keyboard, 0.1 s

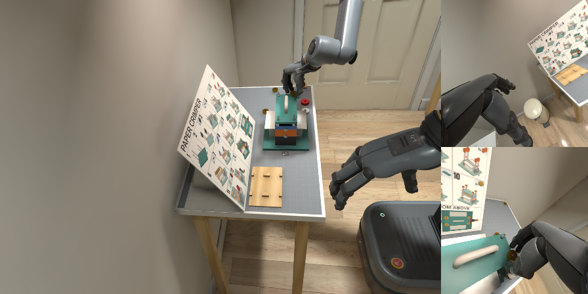R 169 666 936, -1 100 0, -49 0 87, 30, tips 17 23 124, 26 69 125, 6 70 125, -13 41 60. L 199 450 333, 0 100 0, 100 0 -9, 96, tips 17 13 122, 29 -106 123, 6 -107 125, -18 -107 121. Base. Camera 1609, -9 69 72, 99 14 0

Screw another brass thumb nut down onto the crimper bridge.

R> ring 0 -1 4
